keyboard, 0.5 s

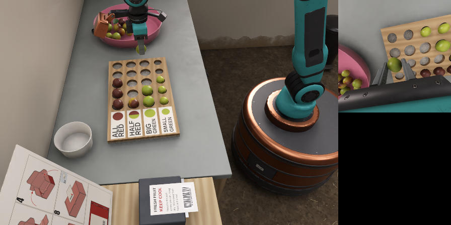R -105 625 846, 0 100 1, 18 0 -98, 37. Camera 721, 0 77 64, 100 0 0

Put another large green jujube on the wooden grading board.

> d17 f40 s86 x2
